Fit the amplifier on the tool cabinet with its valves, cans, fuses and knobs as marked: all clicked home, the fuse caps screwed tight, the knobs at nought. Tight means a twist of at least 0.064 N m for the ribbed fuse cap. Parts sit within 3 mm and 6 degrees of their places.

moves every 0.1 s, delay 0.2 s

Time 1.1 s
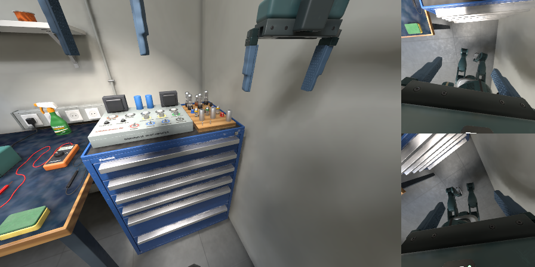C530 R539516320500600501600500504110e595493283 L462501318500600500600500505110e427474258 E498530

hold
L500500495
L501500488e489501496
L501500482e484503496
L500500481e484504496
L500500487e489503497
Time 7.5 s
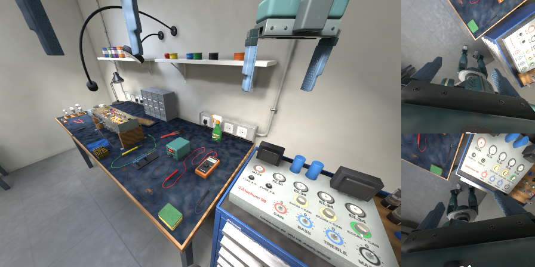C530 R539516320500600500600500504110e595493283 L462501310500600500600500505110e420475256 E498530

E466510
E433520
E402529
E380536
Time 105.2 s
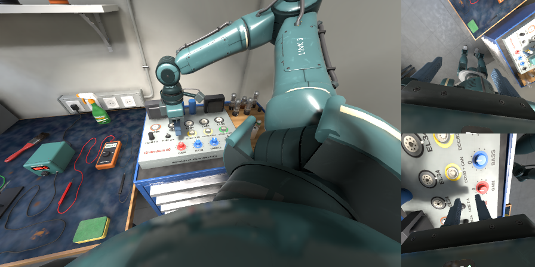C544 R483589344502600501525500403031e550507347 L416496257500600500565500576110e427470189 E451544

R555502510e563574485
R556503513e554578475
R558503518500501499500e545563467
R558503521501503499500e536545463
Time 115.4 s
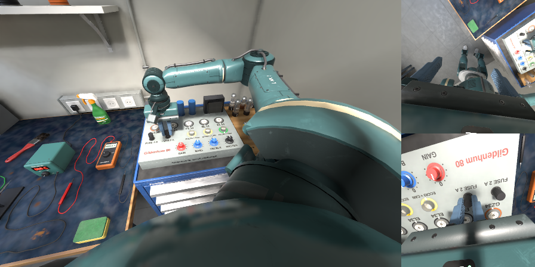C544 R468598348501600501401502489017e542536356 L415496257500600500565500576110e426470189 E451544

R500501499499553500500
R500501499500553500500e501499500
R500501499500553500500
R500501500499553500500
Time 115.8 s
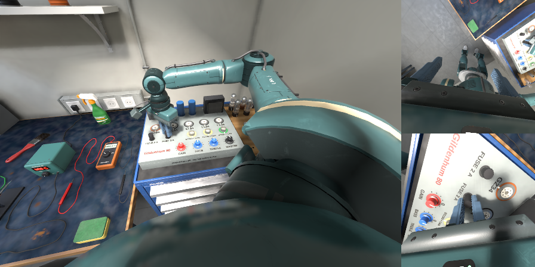C544 R468598348502600501424501565017e542537356 L416497257500600500565500576110e426470189 E451544

R500501500500553500500e501499500
R500501500500553500500
R500501500500554500500
R500501500500553500500e501499500
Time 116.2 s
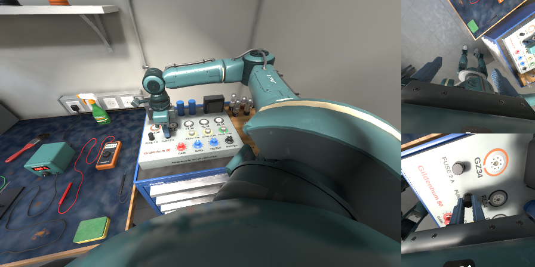C544 R468598348502600501483499599017e542536356 L416496257500600500565500576110e426470189 E451544

R500501500500553500500
R500501500500553500500
R500501500500553500500e501499500
R500501500500553501500
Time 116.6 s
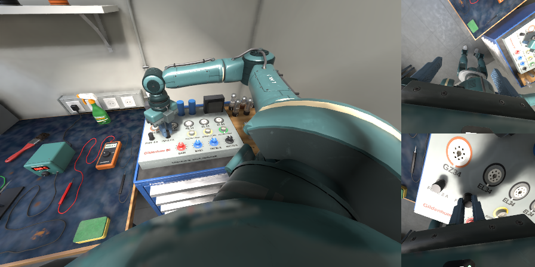C544 R468598348502600501567498574017e542536356 L416496257500600500565500576110e426470189 E451544

R500501500500553500500
R500501500500553500500e501499500
R500501500500554500500
R500501500500553500500
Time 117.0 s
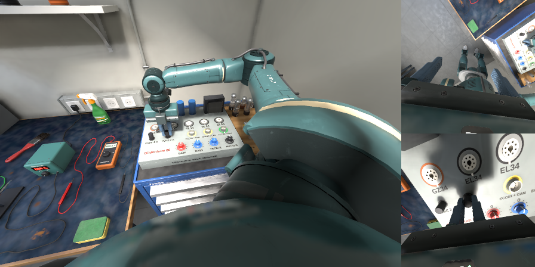C544 R468598348502600501599498513017e542536356 L416496257500600500565500576110e426470189 E451544

R500501500500553500500e501499500
R501501500500553501500
R501501500500550500500
R501501500500531500500
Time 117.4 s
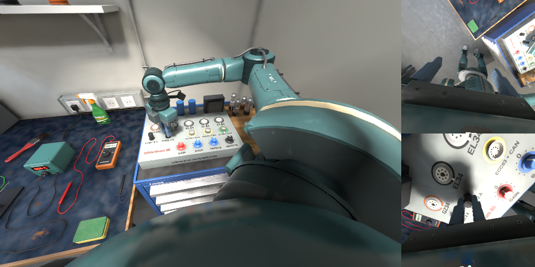C544 R468598348502600501572499430017e542535355 L416496257500600500565500576110e426470189 E451544

R501501500500511500500
R501501500500502500500
hold
R501501500500500500510
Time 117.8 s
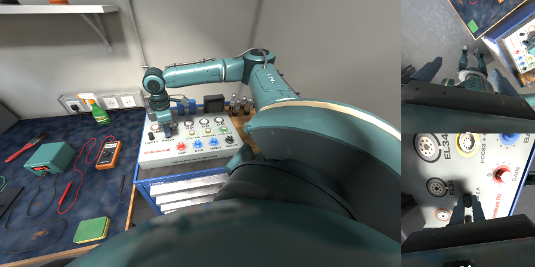C544 R468598348501600501541500409017e542535355 L416496257500600500565500576110e426470189 E451544

hold
R500500500500499500500
hold
R499499500500496500500
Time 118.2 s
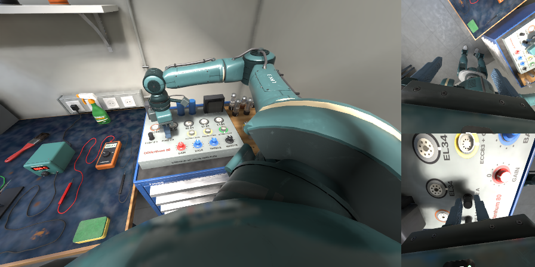C544 R468598348502600501540500408027e542535355 L416496257500600500565500576110e426470189 E451544

R500499500500477500500e501497500
R500500500500456500500
R500500500500447500500
R500501500500446500500e501500500
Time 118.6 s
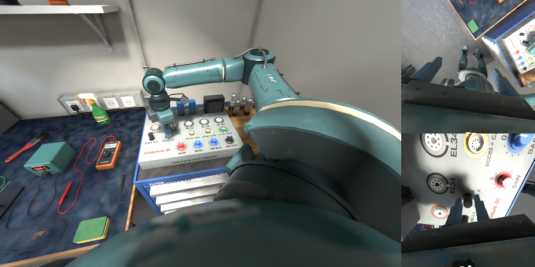C544 R468598348502600501554500416027e542535355 L416496257500600500565500576110e426470189 E451544

R500500500500445500500
R500500500500445500500
R500500500500445500500e501500500
R500500501500445500500
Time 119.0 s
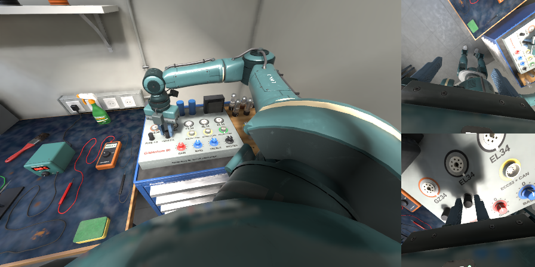C544 R468598348502600501598498480027e542535355 L416496257500600500565500576110e426470189 E451544

R500500500500445500500
R500500500500445500500e501499500
R500500500500445500500
R500500500500445500500
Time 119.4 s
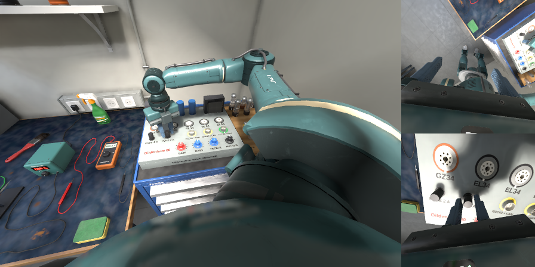C544 R468598348502600500581498559027e542536355 L416496257500600500565500576110e426470189 E451544

R500500500500445500500e501500500
R500500500500445500500
R500500500501445500500
R500500500501445500500e500500500
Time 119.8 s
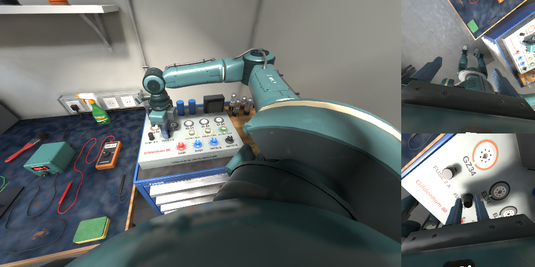C544 R468598348502600500501500600027e542535355 L416496257500600500565500576110e426470189 E451544

R500500500500445500500
R500500500500445500500e501499500
R500500500500445500500
R500500500500446500500
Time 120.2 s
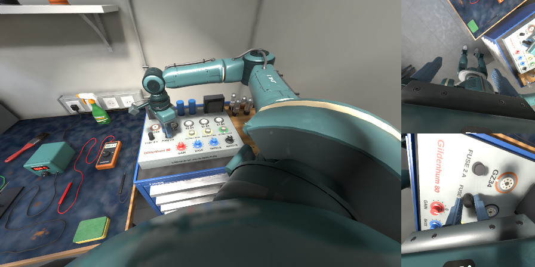C544 R468598348502600501434500575027e542536355 L416496257500600500565500576110e426470189 E451544

R500500500500446500500e501500500
R500500500500445500500
R500500500500445500500
R500501500500445500500e501499500
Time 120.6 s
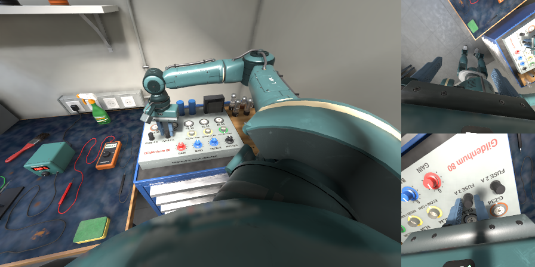C544 R468598348502600501400502503027e542536355 L416496257500600500565500576110e426470189 E451544

R500500500500445500500
R500499500500445500500
R500500500500445500500e501500500
R500500500500449500500
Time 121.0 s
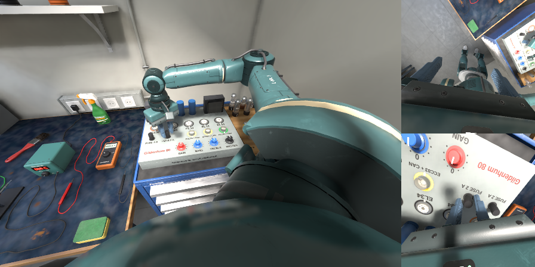C544 R468598348502600500430502428027e542536355 L416496257500600500565500576110e426470189 E451544

R500500500500468500500
R500500500500488500500
hold
R500500500500501500486
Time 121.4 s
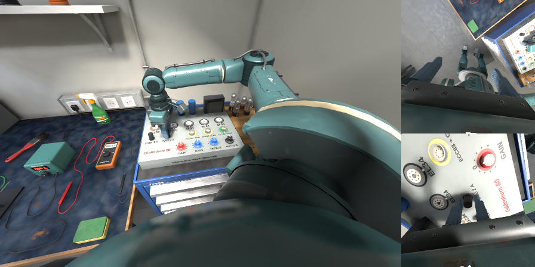C544 R468598348502600501493501400027e542536356 L416496257500600500565500576110e426470189 E451544

hold
hold
hold
R500500500500504500500
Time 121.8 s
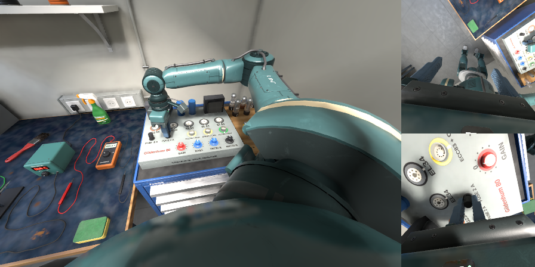C544 R468598348502600501493501400017e542536355 L416496257500600500565500576110e426470189 E451544

R500500500500523500500
R500500500500543500500e502499500
R500501500500552500500
R500501500500554500500e501499500
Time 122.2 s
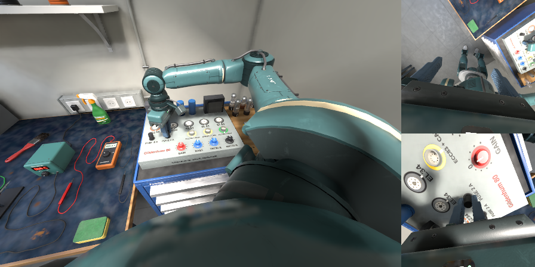C544 R468598348502600500469501405017e542536355 L416496257500600500565500576110e426470189 E451544

R500501500500555500500
R500501500500556500500
R500501500500555500500e501499500
R500501500500554500500
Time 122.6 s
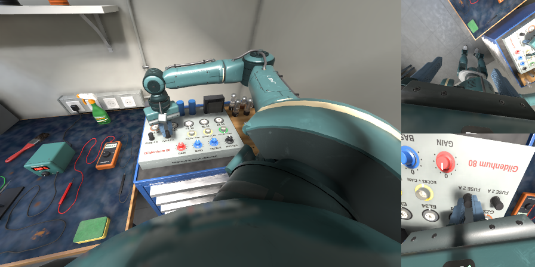C544 R468598348502600500410502457017e542536356 L416496257500600500565500576110e426470189 E451544

R500501500500555500500
R500501500500555500500e501499500
R501501500500555500500
R501501500500555500500
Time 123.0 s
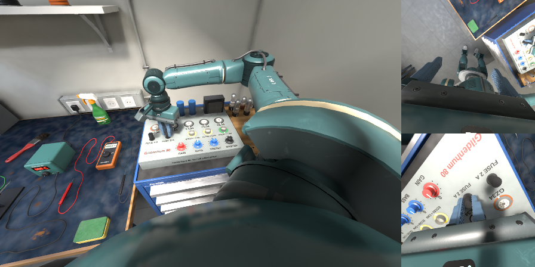C544 R468598348501600501407501538017e542537356 L416497257500600500565500576110e426470189 E451544

R501501500500555500500e500499500
R501501500500555500500 Le500502501
R501501500499555500500e500499500
R501501500499555500500 Le500502501
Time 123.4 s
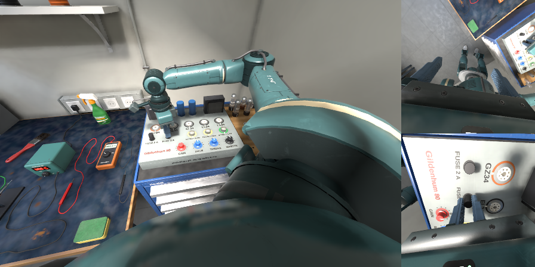C544 R468599348501600501465500594017e542537355 L416497257500600500565500576110e426470189 E451544

R501501500500555500500e500499500
R501501500500555500500
R501501500499555500500
R501501500499555500500e499498499
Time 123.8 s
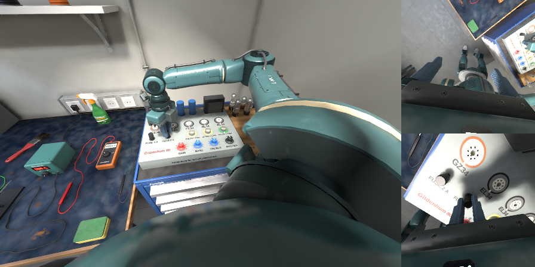C544 R468598348501600501536499593017e542536356 L416497257500600500565500576110e426470189 E451544

R501501500500555500500 Le501503501
R501501500500555500500
R501501499499555500500
R500501499499555500500
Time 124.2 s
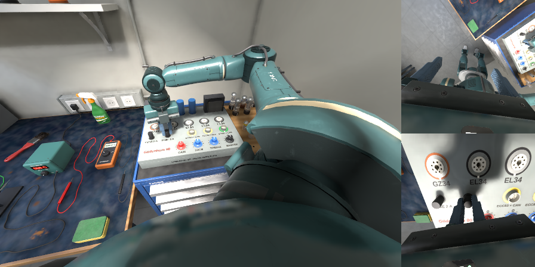C544 R468598348502600501596498527017e542534355 L416496257500600500565500576110e427471189 E451544

R500501499500555500500
R500501499500555500500
R500501500499555500500
R500501500500551500500
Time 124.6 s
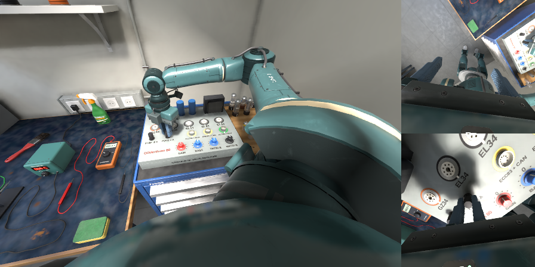C544 R468598348502600501585499447017e542535355 L416496257500600500565500576110e426470189 E451544

R500501500500532500500
hold
hold
R500501500500500500500
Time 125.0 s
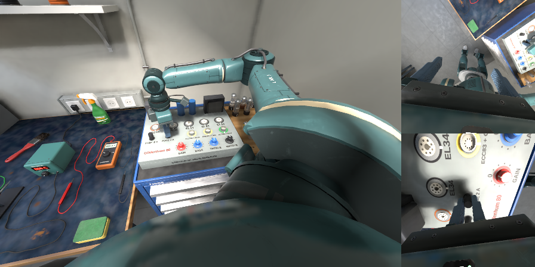C544 R468598348502600501541500409017e542536356 L416496257500600500565500576110e426470189 E451544

hold
R500501500500500500510
hold
R500500500
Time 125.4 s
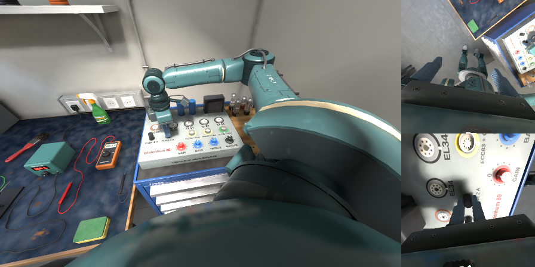C544 R468598348502600501540500408017e542536356 L416496257500600500565500576110e426470189 E451544

hold
R500499500500496500500
R500499500500476500500e501497500
R500500500500456500500
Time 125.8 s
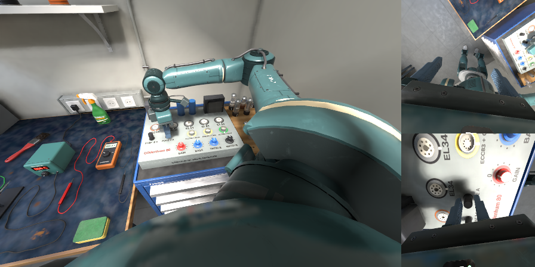C544 R468598348502600501541500409027e542536355 L416496257500600500565500576110e426470189 E451544

R500500500500448500500
R500500500500446500500e501500500
R500500500500445500500
R500500500500445500500
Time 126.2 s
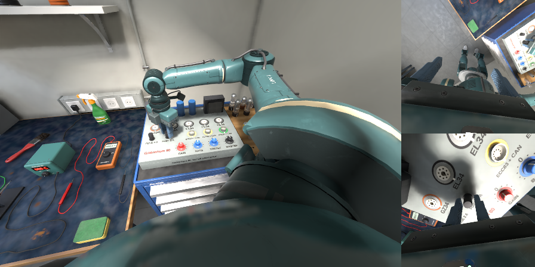C544 R468599348502600501587499451027e542536355 L416497257500600500565500576110e426470189 E451544

R500500500500445500500e501500500
R500500500500445500500
R500500500500445500500
R500500500500445500500e499500500
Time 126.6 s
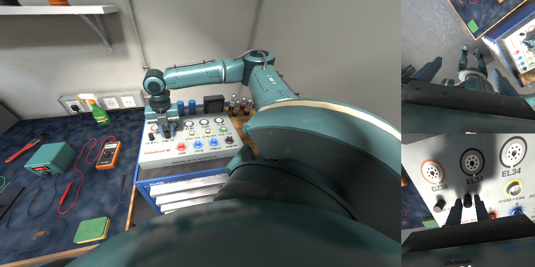C544 R468599348502600501595498531027e542536355 L416497257500600500565500576110e426470189 E451544

R500500500500445500500 Le501503501
R499500500500445500500e500499500
R500500500500445500500
R500500500500445500500
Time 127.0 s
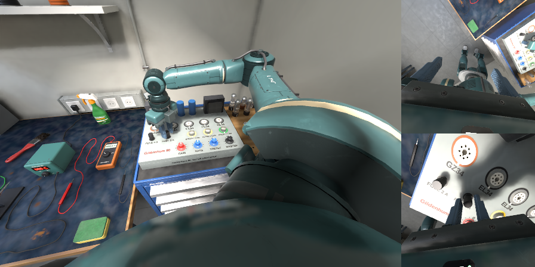C544 R468598348502600500541499591027e542536356 L415496257500600500565500576110e426470189 E451544

R501501500500445500500e501500500
R500500500501445500500
R500499500501445500500
R500500500500446500500e499500500
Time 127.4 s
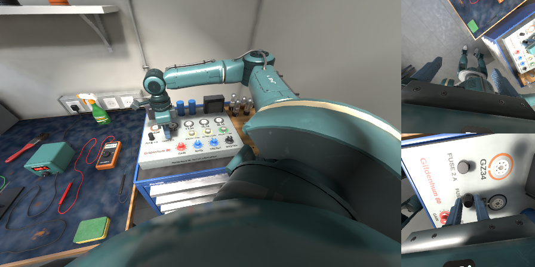C544 R468599348502600500470500595027e542536355 L416497257500600500565500576110e426470189 E451544

R500500500500446500500 Le501502501
R500500500500445500500e500499500
R500500500500445500500
R499500500500445500500
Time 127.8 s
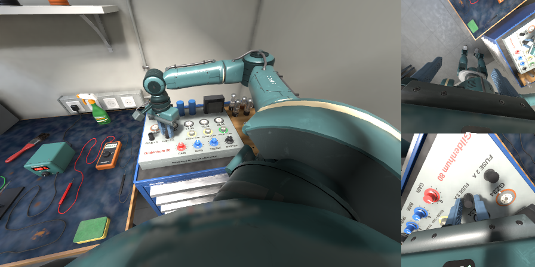C544 R468599348502600501406501533027e542536356 L416496257500600500565500576110e426470189 E451544

R500501500500445500500e501500500
R500500500500446500500
R500499500500446500500
R500500500500444500500e501500500
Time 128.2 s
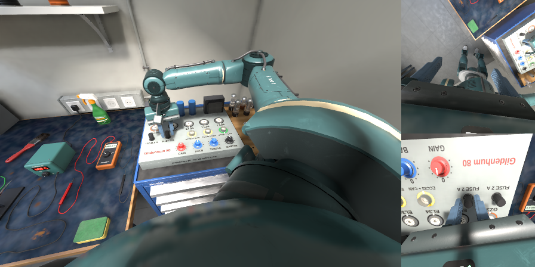C544 R468599348502600500408502462027e542537356 L416497257500600500565500576110e426470189 E451544

R500500500500445500500
R500500500500449500500
R500500500500468501500
R500500500500489500500
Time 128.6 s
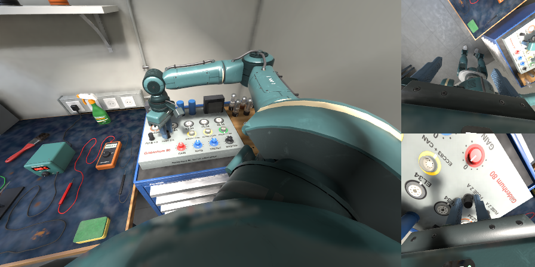C544 R468599348502600501474501403027e542537356 L416497257500600500565500576110e426470189 E451544

hold
R500500500500500500486
hold
hold
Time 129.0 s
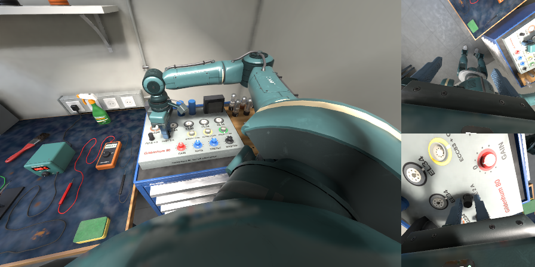C544 R468599348502600501493501400027e542537356 L416497257500600500565500576110e426470189 E451544

hold
R500500500500504500500e501497500
R500500500500523500496e500496500 Le500502501
R500501500500543500500
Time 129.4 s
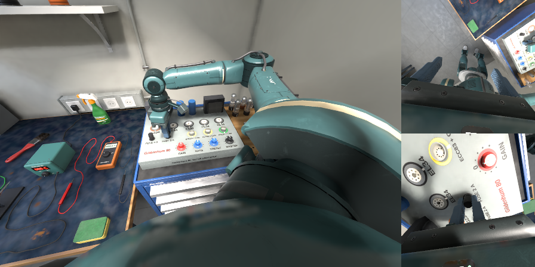C544 R468599348502600501492501400017e542537355 L416497257500600500565500576110e426470189 E451544

R500501500500553500500
R500501500500555500500
R500501500500555500500e500499500
R500501500500555500500
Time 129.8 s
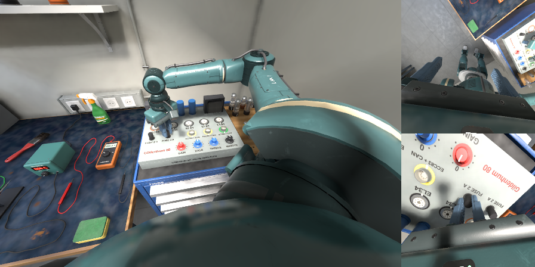C544 R468598348501600501434501425017e542536355 L416496257500600500565500576110e426470189 E451544

R500501500500555500500
R500501500500554500500e500499500
R500501500500555500500
R501501500499555500500
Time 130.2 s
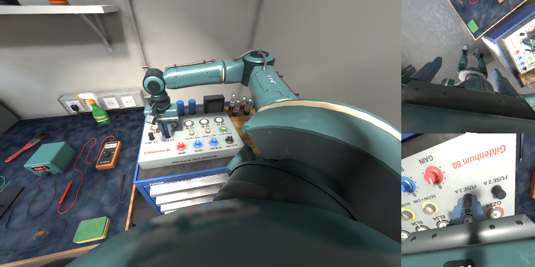C544 R468598348501600501400501497017e542536356 L416496257500600500565500576110e426470189 E451544

R501501500499555500500e501499500
R501501500500555499500
R501501500500555499500
R501501500499555500500e501500500
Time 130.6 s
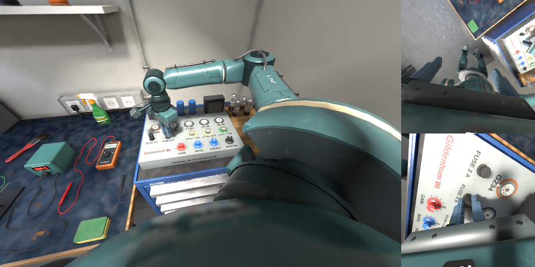C544 R468599348501600501423500564017e542536355 L416497257500600500565500576110e426470189 E451544

R501501500499555500500 Le501503501
R501501500500555500500e501499500
R501501500500555500500 Le501502501
R501501500499555500500e501498500
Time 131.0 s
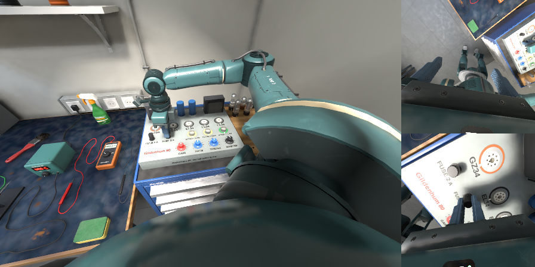C544 R468598348502600501506499600017e542536356 L415497257500600500565500576110e426470189 E451544

R501501500499555500500
R501501500500555500500
R501501500500555500500e501500500
R501501499499555500500 Le501504502
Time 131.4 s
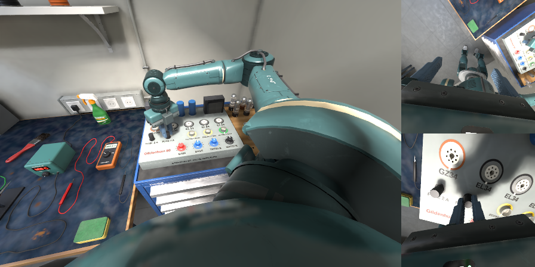C544 R468599348502600501571498571017e542536356 L416497257500600500565500576110e426470189 E451544

R500501499500555500500e501499500
R500501499500555500500
R500501499500554500500
R500501500500555501500e502499500
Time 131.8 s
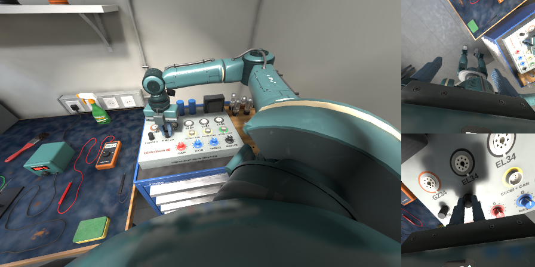C544 R468599348502600501599498486017e542536355 L416496257500600500565500576110e426470189 E451544

R500501500500555501500 Le500501500
R500501500500551500500e501499500
R500501500500532500500
hold
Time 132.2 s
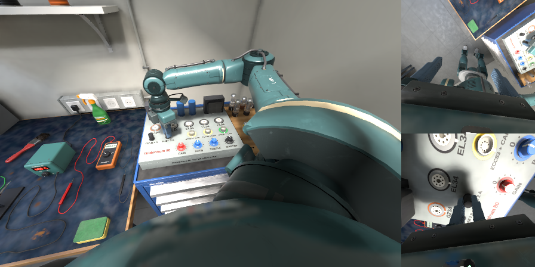C544 R468599348502600501557500418017e542536356 L416496257500600500565500576110e426470189 E451544

hold
R500501500500500500500
hold
R500501500500499500510
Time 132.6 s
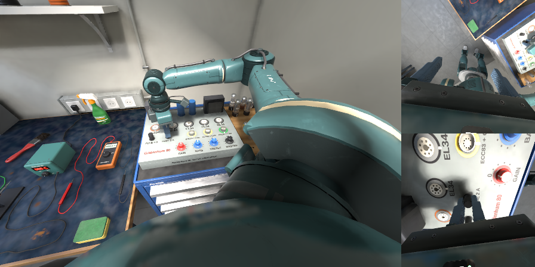C544 R468599348502600501540500409016e542536356 L416497257500600500565500576110e426470189 E451544

hold
R500499500
R500499500500500500500
R500499500500497500500
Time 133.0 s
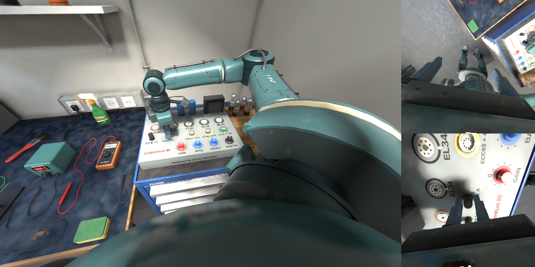C544 R468599348502600501541500409026e542536355 L416497257500600500565500576110e426470189 E451544

R500500500500478500500
R500500500500459500500
R500500500500450500500e501499500
R500500500500449500500
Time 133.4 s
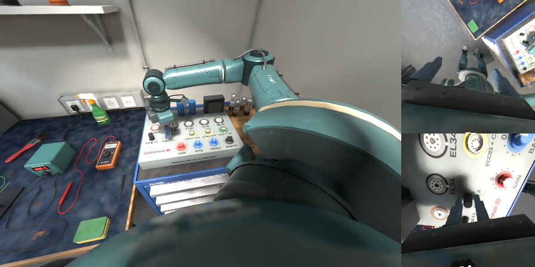C544 R468599348502600501553500415026e542536355 L416497257500600500565500576110e426470189 E451544

R500500500500448500500
R500500500500448500500e501500500
R500500500500448500500
R500500500500449500500
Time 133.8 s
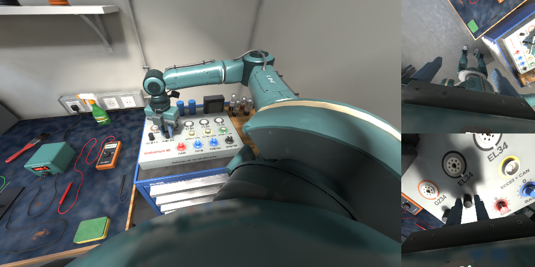C544 R468599348502600501599498485027e542536356 L416497257500600500565500576110e426470189 E451544

R500500500500449500500e501499500
R500500500500448500500
R500500500500448500500
R500500500500449500500e499500500
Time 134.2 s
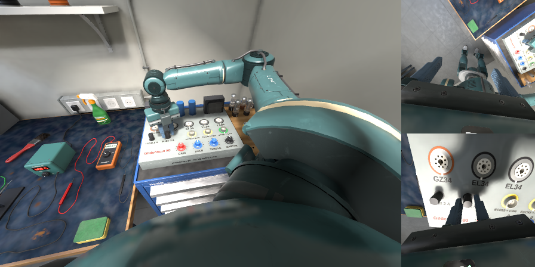C544 R468599348501600501581498559027e542537355 L416497257500600500565500576110e426470189 E451544

R500500501500449500500 Le501503501
R499500500500449500500e500499500
R500500500500448500500
R500499500500451500486
